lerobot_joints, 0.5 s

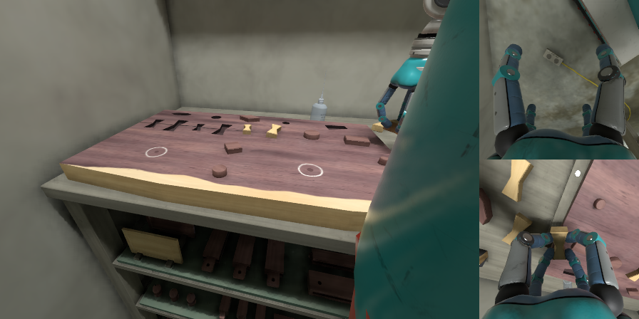R joints -50 52 55 127 76 -104 -10, 106 -586 897, -1 -1 -100, 100 5 -2, 26, tips 0 -19 122, 19 0 122, 0 20 122, -18 0 122. L joints -11 32 -55 56 -162 23 -49, 44 375 378, 0 0 -100, 0 -100 0, 126, tips 0 73 123, 73 0 123, 0 -73 123, -73 0 123. Torso joints 423. Base. Head -52 30. Camera 132 -71 1040, 53 -68 -50, -79 -61 0
{"right_j1.pos": -50.0, "right_j2.pos": 52.1, "right_j3.pos": 55.4, "right_j4.pos": 126.8, "right_j5.pos": 76.2, "right_j6.pos": -104.0, "right_j7.pos": -10.5, "right_grip.pos": 20, "right_thumb_x.pos": 0.0, "right_thumb_y.pos": -18.8, "right_thumb_z.pos": 121.7, "right_index_x.pos": 19.4, "right_index_y.pos": 0.0, "right_index_z.pos": 121.6, "right_middle_x.pos": 0.0, "right_middle_y.pos": 20.2, "right_middle_z.pos": 122.0, "right_ring_x.pos": -18.1, "right_ring_y.pos": 0.0, "right_ring_z.pos": 121.8, "left_j1.pos": -11.1, "left_j2.pos": 31.9, "left_j3.pos": -55.1, "left_j4.pos": 56.2, "left_j5.pos": -161.9, "left_j6.pos": 23.4, "left_j7.pos": -49.3, "left_grip.pos": 100, "left_thumb_x.pos": 0.0, "left_thumb_y.pos": 72.7, "left_thumb_z.pos": 123.1, "left_index_x.pos": 72.8, "left_index_y.pos": 0.0, "left_index_z.pos": 123.1, "left_middle_x.pos": 0.0, "left_middle_y.pos": -72.8, "left_middle_z.pos": 123.1, "left_ring_x.pos": -72.8, "left_ring_y.pos": 0.0, "left_ring_z.pos": 123.1, "t1.pos": 422.9, "forward.pos": 0.0, "left.pos": 0.0, "turn_left.pos": 0.0, "pan.pos": -52.1, "tilt.pos": 30.2}

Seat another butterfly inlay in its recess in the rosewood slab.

{"right_j1.pos": -36.1, "right_j2.pos": 72.8, "right_j3.pos": 36.1, "right_j4.pos": 124.0, "right_j5.pos": 80.7, "right_j6.pos": -96.2, "right_j7.pos": 14.8, "right_grip.pos": 9, "right_thumb_x.pos": 0.0, "right_thumb_y.pos": -12.7, "right_thumb_z.pos": 119.1, "right_index_x.pos": 10.7, "right_index_y.pos": 0.0, "right_index_z.pos": 118.2, "right_middle_x.pos": 0.0, "right_middle_y.pos": 8.9, "right_middle_z.pos": 117.0, "right_ring_x.pos": -8.3, "right_ring_y.pos": 0.0, "right_ring_z.pos": 117.7, "left_j1.pos": -11.1, "left_j2.pos": 31.9, "left_j3.pos": -55.1, "left_j4.pos": 56.1, "left_j5.pos": -161.9, "left_j6.pos": 23.4, "left_j7.pos": -49.3, "left_grip.pos": 100, "left_thumb_x.pos": 0.0, "left_thumb_y.pos": 72.7, "left_thumb_z.pos": 123.1, "left_index_x.pos": 72.8, "left_index_y.pos": 0.0, "left_index_z.pos": 123.1, "left_middle_x.pos": 0.0, "left_middle_y.pos": -72.8, "left_middle_z.pos": 123.1, "left_ring_x.pos": -72.8, "left_ring_y.pos": 0.0, "left_ring_z.pos": 123.1, "t1.pos": 423.2, "forward.pos": 0.0, "left.pos": 0.0, "turn_left.pos": 0.0, "pan.pos": -52.0, "tilt.pos": 30.2}
